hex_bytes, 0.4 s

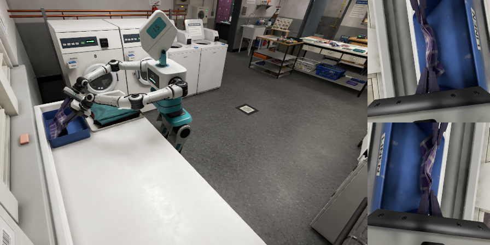R -842 772 1189, -47 63 -62, -53 -76 -37, 5. L -739 771 1044, -74 63 -23, 53 76 38, 4. Base. Camera 1731, 3 57 82, 100 -6 0

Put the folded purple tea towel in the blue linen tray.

81463C7BC94C806843FFF80F9BE7BE6BB7FD7AEFFF800800800
